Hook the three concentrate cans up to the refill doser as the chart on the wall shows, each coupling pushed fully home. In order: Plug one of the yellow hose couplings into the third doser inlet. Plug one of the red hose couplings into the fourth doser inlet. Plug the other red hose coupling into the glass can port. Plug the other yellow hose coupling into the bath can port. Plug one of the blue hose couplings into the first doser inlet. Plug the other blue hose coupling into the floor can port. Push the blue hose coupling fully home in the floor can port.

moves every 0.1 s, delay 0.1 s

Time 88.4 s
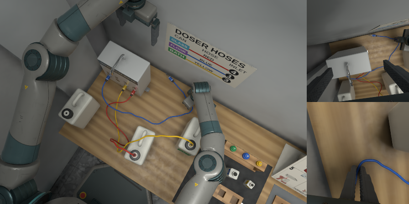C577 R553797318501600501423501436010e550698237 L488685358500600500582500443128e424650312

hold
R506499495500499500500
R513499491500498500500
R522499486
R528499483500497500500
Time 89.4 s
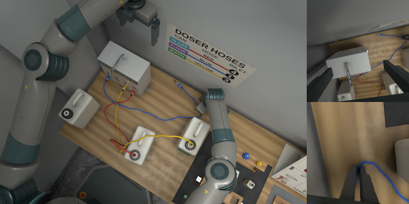C577 R568798310500600500427500432010e559698231 L489685358500600500582500443128e424650312

R534498480500497500500
R531499482500497500500
R526499485
R517499490500498499500
R509499494
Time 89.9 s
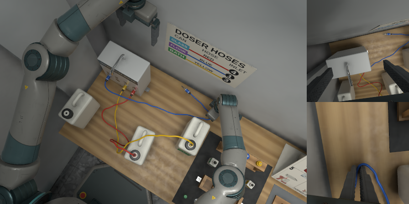C577 R580797303500600500429500429010e565698225 L489685358500600500582500443128e424650312

hold
hold
hold
hold
hold
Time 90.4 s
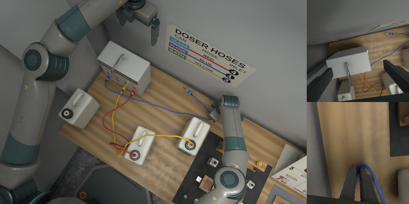C577 R582797303500600500430500429010e566698224 L488685358500600500582500443128e424650312

hold
R492499503500499500500
R483499508
R468499517500497500500
R454499525500496500500e470506526
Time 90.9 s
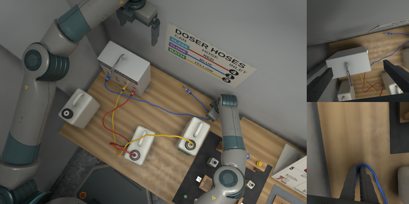C577 R579797304500600500430500428010e565698225 L489685358500600500582500443128e424650312

R442499531e462506531
R435498533e457505533
R431498531501501500500e459506531
R429499526501504500500e460504529
R428499520500509500500
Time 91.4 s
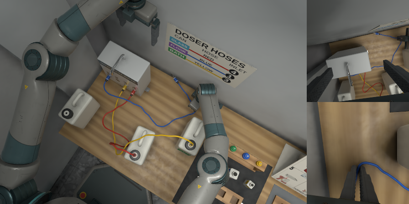C577 R556797317500600500432500427009e553699235 L488685358500600500582500443128e424650312

R429498514500514500500
R439498504500520500500
R453499496501523500500
R466499488500525500500e497490502
R475499484500526500500e501489500
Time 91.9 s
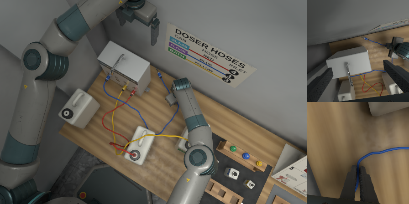C577 R531798321501600500417501444010e543697242 L488685358500600500582500443128e423650313

R479498481500527501500e503487500
R481499480500527501500
R481499480500527501500
R481499480500526501500
R481498481500526500500
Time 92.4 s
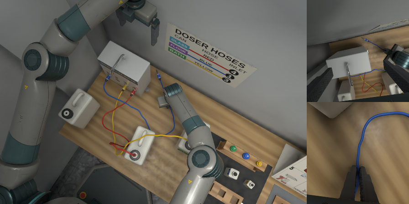C577 R523797314501600501403501478010e545690241 L488685358500600500582500443128e424650312

R482499482500526500500
R483499483500527500500e504501499
R484499485500527501500
R486499487500527501500
R488499489500527501500
